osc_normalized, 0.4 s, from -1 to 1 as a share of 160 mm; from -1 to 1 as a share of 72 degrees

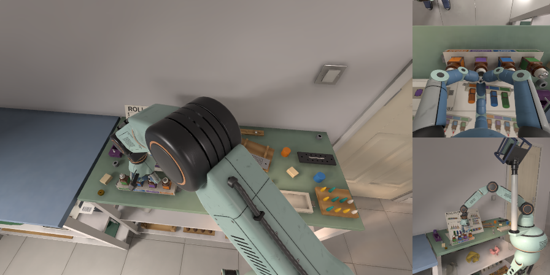R 343 477 892, 0 -1 -100, 50 87 -1, 10, tips 0 -14 133, 11 6 132, -11 6 133. Base. Camera 44 218 1562, 62 7 -78, 11 -99 0

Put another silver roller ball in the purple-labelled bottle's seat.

[0.002, 0.000, -0.043, 0.000, 0.000, 0.000, 0.85, 0.000, -0.020, 0.008, 0.016, 0.009, 0.003, -0.025, 0.023, 0.015, 0.000, 0.000, 0.000]
